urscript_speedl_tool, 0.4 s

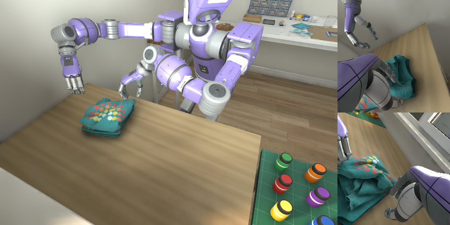R -384 472 680, 0 100 0, 28 0 -96, 31, tips 15 24 124, 21 70 125, 4 70 125, -13 71 122. L -172 527 699, -5 100 -7, 100 5 2, 34, tips 15 -23 124, 21 -71 125, 4 -72 125, -13 -72 121. Base. Camera 1404, 0 67 74, 100 1 0

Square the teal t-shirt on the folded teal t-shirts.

speedl(in_tool([0.000, 0.000, 0.000, 0.00, 0.00, 0.00]), a=5) # right
rq_move(173) # right
set_thumb([0.000, 0.000, 0.000]) # right
set_index([0.000, 0.000, 0.000]) # right
set_middle([0.000, 0.000, 0.000]) # right
set_ring([0.000, 0.000, 0.000]) # right
speedl(in_tool([0.007, -0.002, 0.024, 0.00, -0.09, 0.02]), a=5) # left
rq_move(165) # left
set_thumb([0.000, 0.000, 0.000]) # left
set_index([0.000, 0.000, 0.000]) # left
set_middle([0.000, 0.000, 0.000]) # left
set_ring([0.000, 0.000, 0.000]) # left
set_base([0.000, 0.000, 0.000])
